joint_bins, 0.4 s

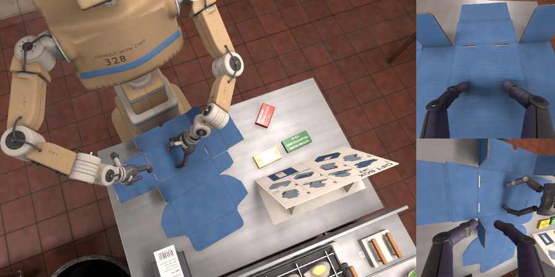R joints 88 32 -88 80 -70 13 50, 458 -164 936, 2 42 -91, 0 91 42, 30, tips 0 -23 146, 0 23 146. L joints 60 7 -65 63 -65 -11 129, 422 -32 838, 0 -58 -81, -100 0 0, 64, tips 0 41 146, 0 -40 146. Torso joints 517. Base. Camera 777 -82 2081, -27 16 -95, 48 88 1

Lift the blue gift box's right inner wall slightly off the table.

108 174 126 150 138 125 100 61 128 128 128 128 128 128 128 128 128 128 128 128 128 144 128 128 128 128 128 128 128 128 128 128
